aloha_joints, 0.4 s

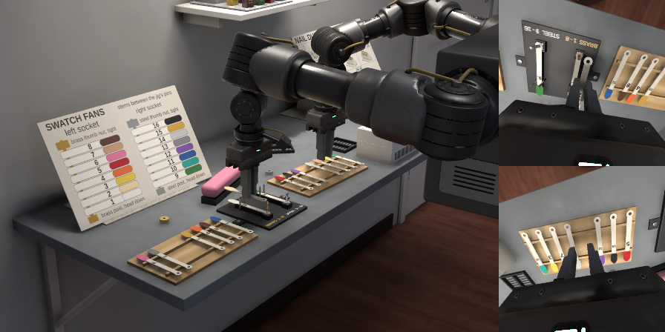R joints 98 27 -114 88 -70 8 156, 570 -242 72, 0 0 -100, 8 100 0, 21. L joints 96 2 -114 70 -70 14 156, 589 63 69, 0 0 -100, 5 100 0, 9. Torso joints 689. Base. Camera -303 1290 743, 55 -75 -37, -81 -59 0
[1.683, 0.027, -1.990, 1.217, -1.217, 0.244, 2.729, 0.08, 1.717, 0.473, -1.992, 1.542, -1.218, 0.141, 2.715, 0.19, 0.689, 0.000, 0.000, 0.000]

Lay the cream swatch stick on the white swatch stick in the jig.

[1.683, 0.031, -1.989, 1.222, -1.214, 0.242, 2.729, 0.00, 1.703, 0.630, -2.042, 1.536, -1.180, 0.121, 2.566, 0.19, 0.689, 0.000, 0.000, 0.000]
